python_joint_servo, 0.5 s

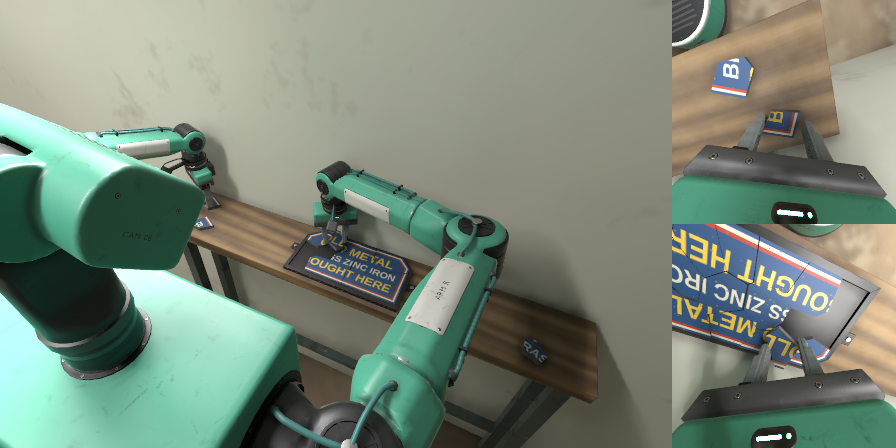R joints 87 11 -98 78 86 -78 37, 639 35 51, 6 3 -100, -52 85 0, 41. L joints 91 59 -107 79 94 -74 -9, 640 486 35, 0 0 -100, 48 88 0, 55. Torso joints 635. Base. Camera -25 -283 780, 67 32 -68, 43 -90 0
right.servo_j([1.515, 0.188, -1.712, 1.368, 1.498, -1.353, 0.644])
right.gripper.move(0.041)
left.servo_j([1.595, 1.032, -1.870, 1.380, 1.637, -1.296, -0.163])
left.gripper.move(0.055)
torso.move(0.635)
base.move(0.000, 0.000, 0.000)

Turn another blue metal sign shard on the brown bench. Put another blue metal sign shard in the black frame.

right.servo_j([1.504, 0.168, -1.713, 1.346, 1.490, -1.346, 0.608])
right.gripper.move(0.035)
